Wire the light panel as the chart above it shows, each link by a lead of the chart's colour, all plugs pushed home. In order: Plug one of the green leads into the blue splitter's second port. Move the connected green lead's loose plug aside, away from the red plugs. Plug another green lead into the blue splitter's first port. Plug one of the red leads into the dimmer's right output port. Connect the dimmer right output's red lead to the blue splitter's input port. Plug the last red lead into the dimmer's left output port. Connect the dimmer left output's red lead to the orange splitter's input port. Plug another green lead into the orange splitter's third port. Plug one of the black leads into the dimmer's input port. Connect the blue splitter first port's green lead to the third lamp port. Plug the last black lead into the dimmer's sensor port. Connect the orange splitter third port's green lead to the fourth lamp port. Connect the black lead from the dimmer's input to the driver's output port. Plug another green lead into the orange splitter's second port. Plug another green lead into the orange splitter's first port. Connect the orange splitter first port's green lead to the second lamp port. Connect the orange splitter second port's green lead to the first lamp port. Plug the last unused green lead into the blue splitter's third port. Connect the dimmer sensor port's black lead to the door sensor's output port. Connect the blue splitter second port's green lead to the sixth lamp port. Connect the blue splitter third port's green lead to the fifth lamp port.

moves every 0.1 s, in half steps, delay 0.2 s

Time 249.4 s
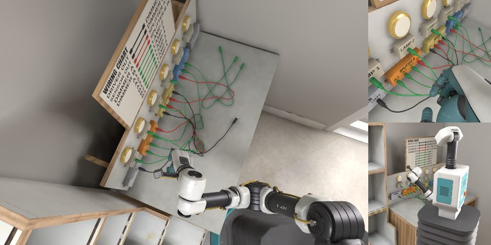C573 R478748283455588488505516598010t518529606i518565608m506543574r490541566l479539559e560754256

R516500492499496498500
hold
hold
hold
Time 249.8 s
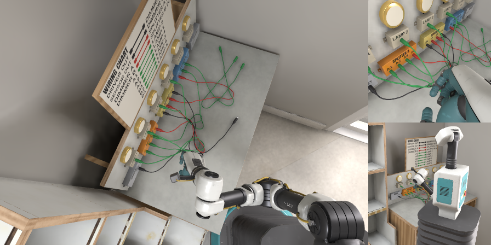C573 R485749281456589485500517599010t518529606i518565608m506543574r490541566l479539559e566755258

R499492498
R501478497e502480506
R501460497e503462505
R501442497e502446503
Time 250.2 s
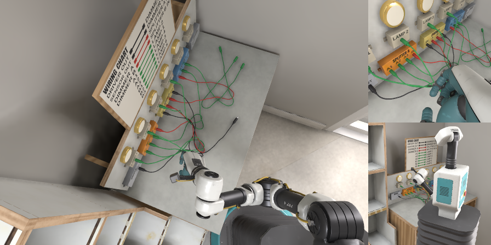C573 R485748281457589484500517598010t518529606i518565608m506543574r490541566l479539559e565754258

R501440497e500444504
R501442497e500446504
R501450497e505448504
R501462497e513452501
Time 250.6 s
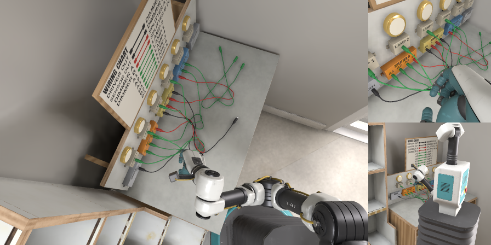C573 R485738281456589484500517599010t518529606i518565608m506543574r490541566l479539559e565745258

R501480497e514470503
hold
hold
hold
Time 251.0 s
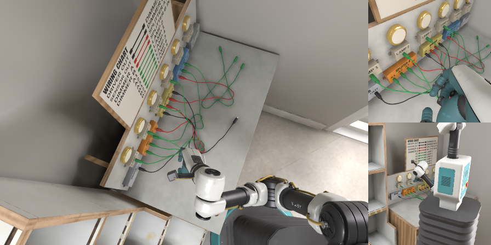C573 R485732281456589484500517599010t518529606i518565608m506543574r490541566l479539559e566738257

hold
hold
hold
B498497502
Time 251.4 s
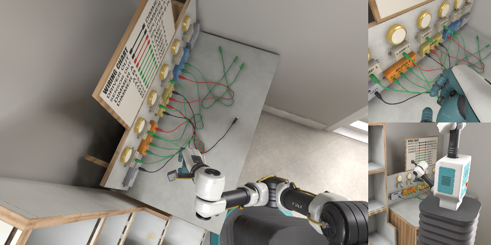C573 R485733281457589484500517598010t518529606i518565608m506543574r490541566l479539559e566738257

B495494504
B493491506
B491488508
B488484511
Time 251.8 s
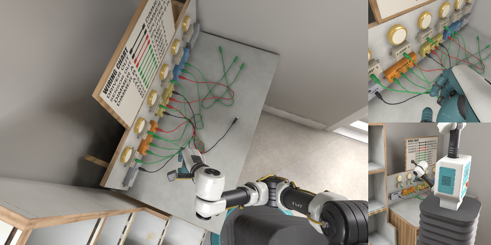C573 R485732282457589484499517599010t518529606i518565608m506543574r490541566l479539559e567738259

B485481513
B484478515
B482476516
B480473518
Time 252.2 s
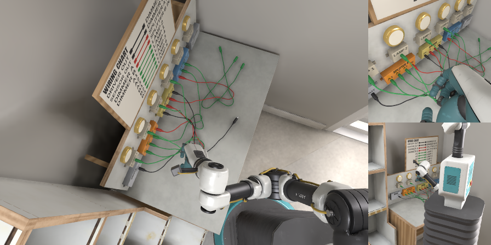C573 R488732286457589483496517598010t518529606i518565608m506543574r490541566l479539559e570738266

B478470520
B477468521
B475466522
B473464524
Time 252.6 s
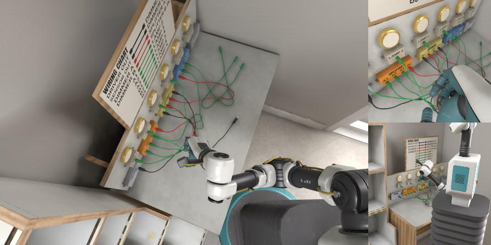C573 R492732292458589480490517598010t518529606i518565608m506543574r490541566l479539559e575738277

B473463525
B472462525
B471461526
B471460527
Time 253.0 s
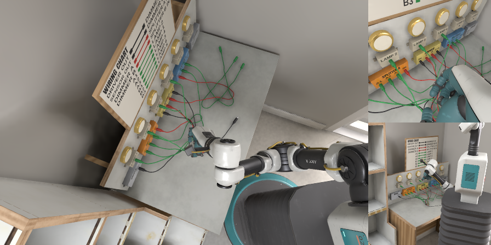C573 R496732300460589477483517597010t518529606i518565608m506543574r490541566l479539559e580738291

B471459527
B471459527
B470460527
B470460527
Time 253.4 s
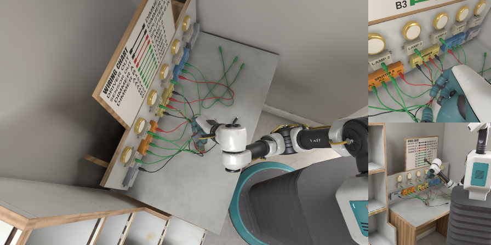C573 R500732310462589474476517596010t518529606i518565608m506543574r490541566l479539559e584738306

B471460526
B472461526
B473463525
B473464524
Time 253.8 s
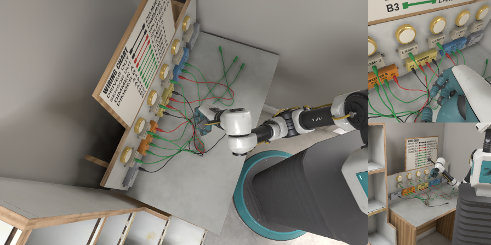C573 R503732319464589471469517593010t518529606i518565608m506543574r490541566l479539559e587738322

B474465523
B476468522
B478470520
B479472518
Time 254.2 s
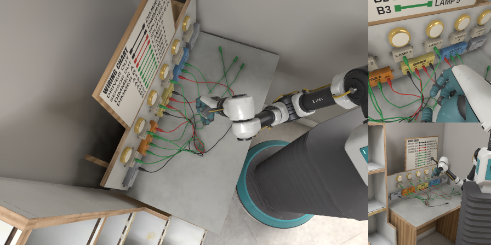C573 R505732328466589469463517591010t518529606i518565608m506543574r490541566l479539559e589739336

B481474517
B483477516
B486480513
B487483511
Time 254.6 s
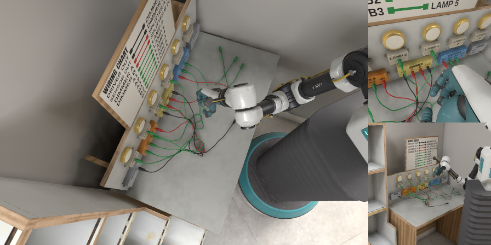C573 R506732334467589467458517589010t518529606i518565608m506543574r490541566l479539559e589739346

B490487509
B492490507
B495493505
B497496503
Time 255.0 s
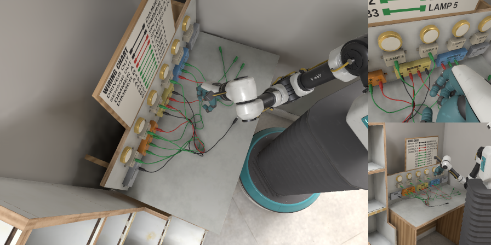C573 R507732338468589467456517588010t518529606i518565608m506543574r490541566l479539559e590739352

hold
hold
hold
hold
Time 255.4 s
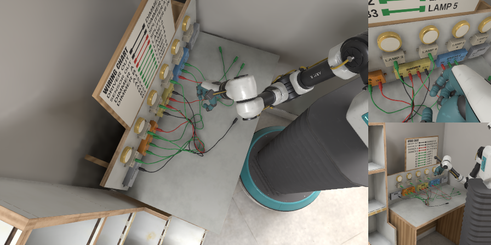C573 R507732338468589466455517588010t518529606i518565608m506543574r490541566l479539559e590739353

hold
hold
hold
R498496498500500502500
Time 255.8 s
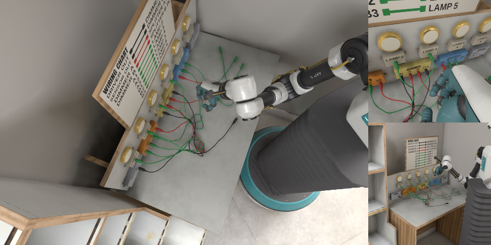C573 R507732338468589466455517588010t518529606i518565608m506543574r490541566l479539559e590738354

R496496496500498504500
R490496499501498506500
R488498499503498508500
R482496502503498512500
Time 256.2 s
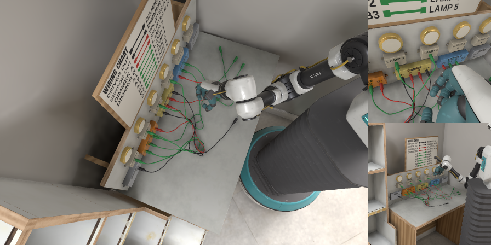C573 R505732338466588466454516587010t518529606i518565608m506543574r490541566l479539559e590738354

R480496502503496514500
R476496502504496516500
R474494500504494518500
R472492501504494520500
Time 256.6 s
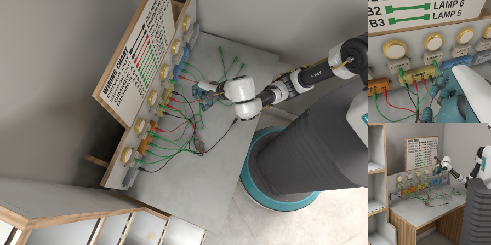C573 R501732339461586467451511587010t518529606i518565608m506543574r490541566l479539559e591739356

R470492499504492522500
R468492499504490522500
R468490497504488524500
R468488497506486526500
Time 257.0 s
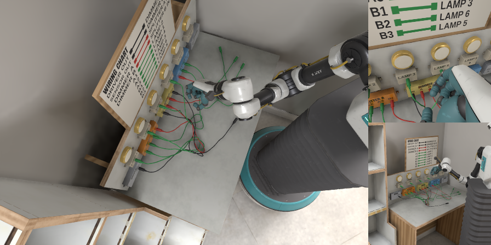C573 R495731339452581467446502584010t518529606i518565608m506543574r490541566l479539559e592738359

R467488495507486527500
R469488491507484529500
R471486487507480529500
R474486484507478531500
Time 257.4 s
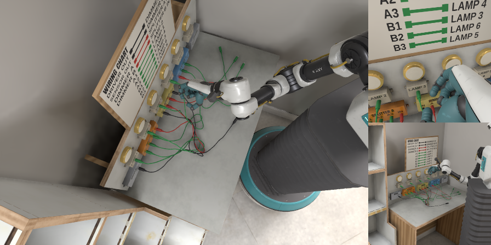C573 R488729339442574465439489579010t518529606i518565608m506543574r490541566l479539559e595738364

R478486482507476529500
R482488478509474529500
R487488473509470529500
R493492469509468529500
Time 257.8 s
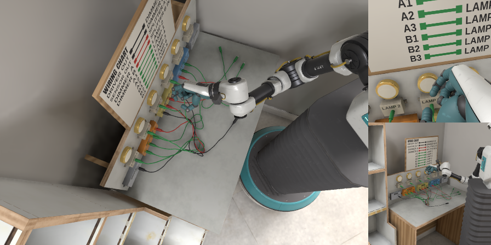C573 R483726335434563459431471566010t518529606i518565608m506543574r490541566l479539559e598737369

R501494466509464529500
R506498461511462527500
R514502458513460527500
R522504456517458527500
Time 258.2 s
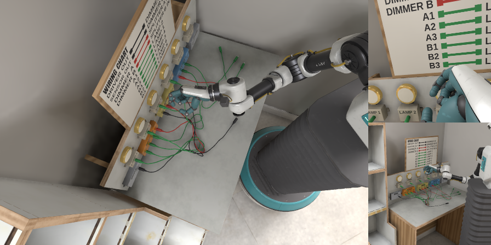C573 R483725329434555449425456550010t518529606i518565608m506543574r490541566l479539559e601736375

R528508455523454526500
R534510455531450529500
R538516456541448530500
R542524458549446533500
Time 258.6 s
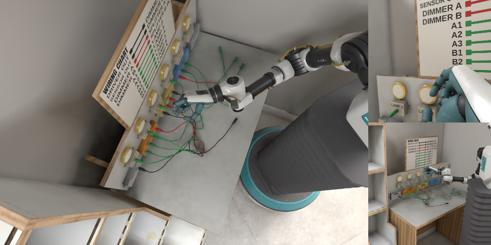C573 R487727321441552438424438520010t518529606i518565608m506543574r490541566l479539559e603733382

R545532462558444537500
R549544467564442538500
R556558477566440538500
R561572488566438534500
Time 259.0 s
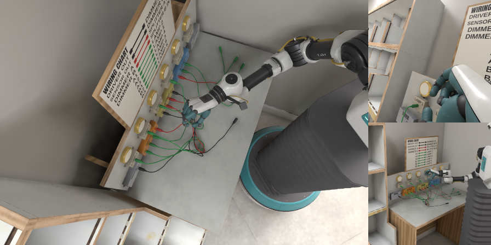C573 R496734314450561439441424472010t518529606i518565608m506543574r490541566l479539559e601728389

R566582502565436528500
R570588515565434524500
R571592531562434518500
R573592547557434513500
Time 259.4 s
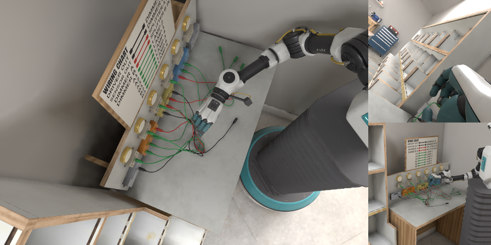C573 R508749315459576450476438425010t518529606i518565608m506543574r490541566l479539559e599723396

R572590563555436507500
R570584576553438503500
R569578588552438499500
R567568596548442493500
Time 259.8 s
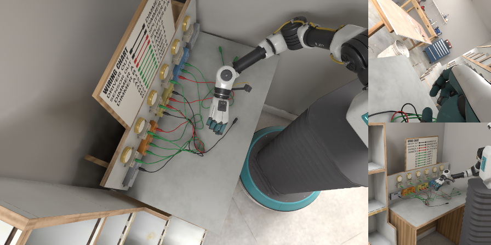C573 R523767326471589465515468406010t518529606i518565608m506543574r490541566l479539559e596717401

R564556604545444490500
R561546609543448486500
R557534611541452484500
R553524610537456482500
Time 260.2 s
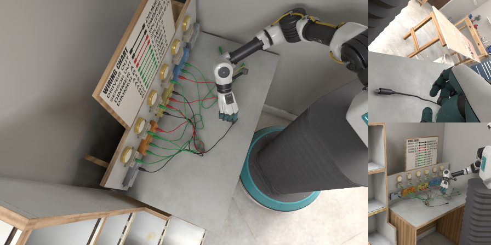C573 R535779346485598484548493412010t518529606i518565608m506543574r490541566l479539559e593712405

R548514606534460481500
R544506602532464479500
R539498595528468477500
R534492587526472479500
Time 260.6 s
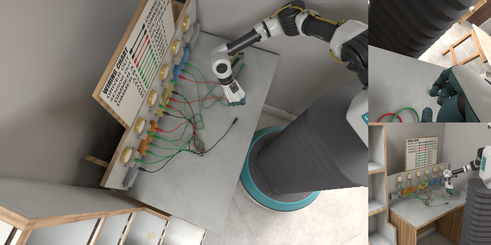C573 R545783367499600504569504428010t518529606i518565608m506543574r490541566l479539559e591706408

R530486580522474480500
R525484570520478482500
R522482560518484482500
R517482551517488484500
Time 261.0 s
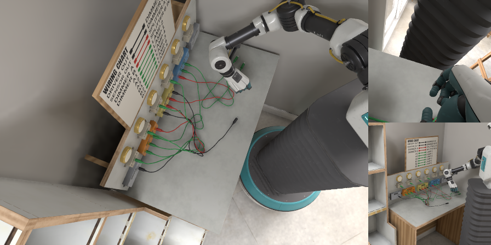C573 R552782383510598519581503441010t518529606i518565608m506543574r490541566l479539559e590703410

R516484543513490487500
R511486531509490489500
R508488523507494491500
R505490514505496493500
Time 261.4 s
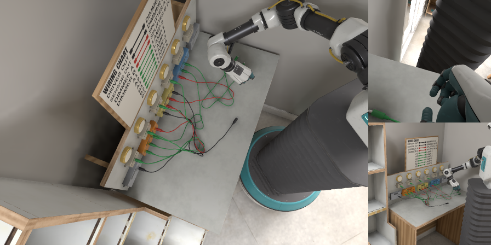C573 R555779392517595528585501447010t518529606i518565608m506543574r490541566l479539559e589701411

hold
hold
hold
R504522518
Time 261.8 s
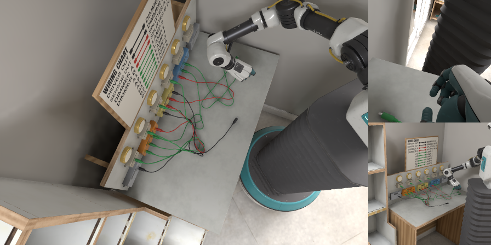C573 R556778394519593531586500449010t518529606i518565608m506543574r490541566l479539559e588701411

R508546539
R511564555500498500500
R509566557
R509566557
R509562551502498502500
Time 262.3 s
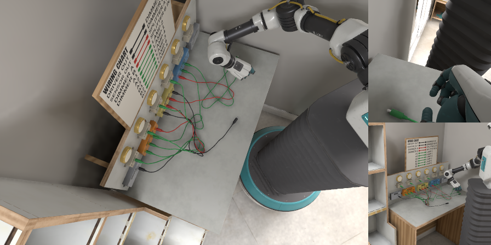C573 R557789403519593530586499449010t518529606i518565608m506543574r490541566l479539559e589706408

R507548533
R503534514
R500522500
R500514496
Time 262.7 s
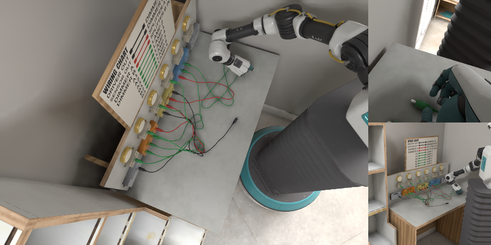C573 R559798411518593531586500450010t518529606i518565608m506543574r490541566l479539559e589711404

R500508496
R500504498
hold
hold
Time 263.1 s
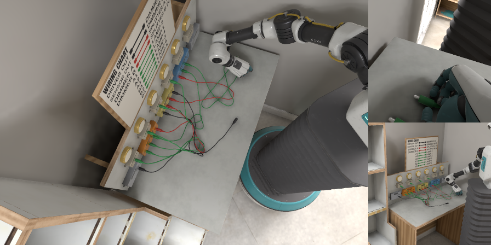C573 R558802411518593531587500450010t518529606i518565608m506543574r490541566l479539559e588713402

hold
Rt500505500i501495500
hold
hold
Ri500495500
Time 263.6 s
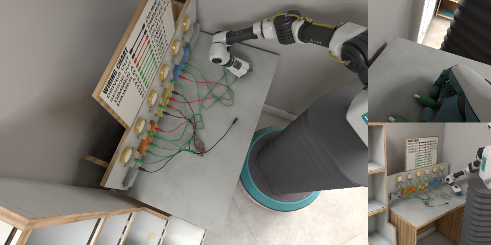C573 R558802411518593531587500450007t518531606i518563608m506543574r490541566l479539559e588713402

hold
Rt499497501i500496501
Rt500500499i500498499r500500499
Rt501504497i501496497m500500497r500500497l500500498
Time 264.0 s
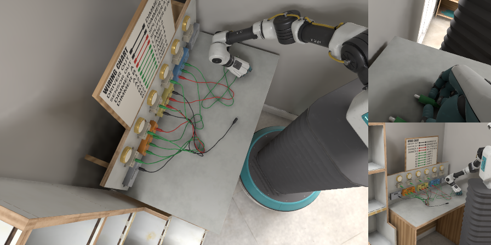C573 R558802411518593531587500450002t518534606i518558608m506543574r490541566l479539559e588713402

Rt501509496i501494496
Rt501506497i501496497m500500497r500500497l501500497
Rt500504499i501497499m500500497r500500497
Rt500502500m500500497l501501498
